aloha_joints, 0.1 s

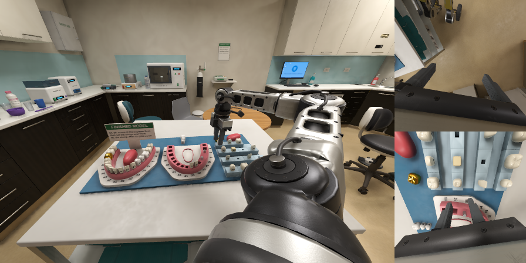R joints 66 105 -67 93 -81 86 118, 286 -582 959, 5 3 -100, -78 62 -2, 36. L joints -14 139 39 86 138 -105 26, 377 298 1241, 0 0 -100, 0 100 0, 110. Torso joints 385. Base. Head -58 28. Camera 88 -77 1287, 47 -75 -47, -85 -53 0
[-0.253, 2.434, 0.673, 1.494, 2.408, -1.826, 0.453, 1.00, 1.146, 1.841, -1.176, 1.628, -1.421, 1.507, 2.052, 0.33, 0.385, 0.000, 0.000, 0.000, -1.014, 0.488]

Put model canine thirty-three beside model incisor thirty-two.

[-0.253, 2.434, 0.673, 1.494, 2.407, -1.826, 0.453, 1.00, 1.113, 1.817, -1.160, 1.418, -1.453, 1.510, 1.998, 0.33, 0.385, 0.000, 0.000, 0.000, -1.013, 0.488]
